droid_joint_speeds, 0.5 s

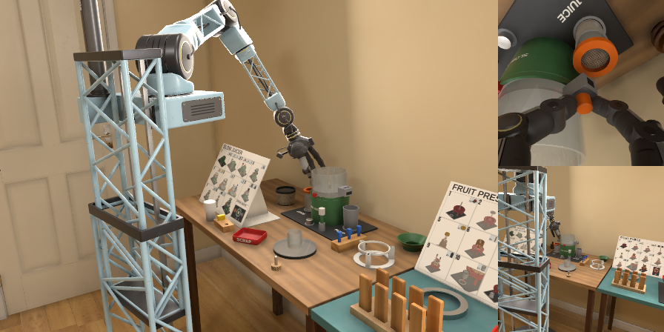R joints -34 70 -30 103 66 4 -73, 736 24 173, 28 -32 -91, 83 55 7, 12, tips 0 -15 172, 30 96 175, 0 20 177, -30 95 176. Torso joints 845. Camera -669 -1169 707, 64 73 -25, 74 -67 -5

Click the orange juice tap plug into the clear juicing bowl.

[-0.40, 0.19, -0.53, -0.05, 0.01, 0.54, 0.68, 1.00, 0.000, 0.000, 0.000, 0.000, 0.000, 0.000, 0.000, 0.000, 0.000, 0.000, 0.000, 0.000, -0.001]
